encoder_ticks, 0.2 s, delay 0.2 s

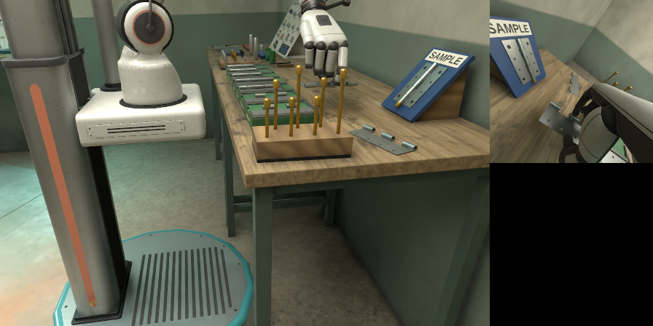R joints -16 13 118 -60 75 106, 538 6 892, 2 3 -100, 3 -100 -3, 29, tips 22 31 158, 23 100 157, 9 63 90, -15 60 80, -31 59 73. Torso joints 471. Base. Camera 165 -906 1118, 13 89 -43, 99 -16 -2
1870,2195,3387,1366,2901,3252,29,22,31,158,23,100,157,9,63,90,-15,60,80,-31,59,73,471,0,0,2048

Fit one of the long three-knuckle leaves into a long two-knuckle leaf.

1790,2050,3534,1409,2938,3301,14,24,52,150,26,83,151,9,64,89,-14,62,79,-30,59,73,471,0,0,2048
